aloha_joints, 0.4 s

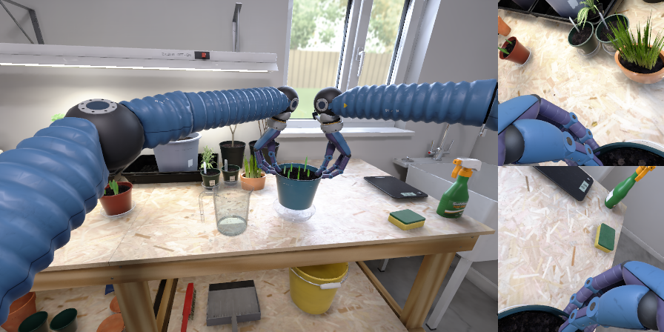R joints 136 44 -122 89 -74 99 -39, 795 -355 168, 9 36 -93, -24 -90 -37, 2, tips 15 32 145, 23 49 143, 6 49 143, -10 45 138. L joints 119 -4 -98 55 100 -104 131, 840 -202 169, -10 -35 -93, -24 -90 37, 2, tips 14 -30 145, 23 -47 143, 6 -48 143, -11 -44 138. Torso joints 225. Camera 166 -17 443, 93 -13 -36, -13 -99 2
[2.076, -0.065, -1.717, 0.958, 1.747, -1.817, 2.289, 0.02, 0.014, -0.030, 0.145, 0.023, -0.047, 0.143, 0.006, -0.048, 0.143, -0.011, -0.044, 0.138, 2.382, 0.774, -2.130, 1.545, -1.294, 1.724, -0.685, 0.02, 0.015, 0.032, 0.145, 0.023, 0.049, 0.143, 0.006, 0.049, 0.143, -0.010, 0.045, 0.138, 0.225]

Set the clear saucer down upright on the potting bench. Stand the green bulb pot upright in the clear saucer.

[2.038, -0.050, -1.720, 0.998, 1.727, -1.784, 2.320, 0.00, 0.016, -0.054, 0.142, 0.019, -0.031, 0.135, 0.005, -0.038, 0.138, -0.010, -0.039, 0.136, 2.356, 0.783, -2.148, 1.576, -1.306, 1.673, -0.664, 0.00, 0.017, 0.056, 0.141, 0.019, 0.033, 0.135, 0.005, 0.039, 0.138, -0.010, 0.040, 0.136, 0.226]
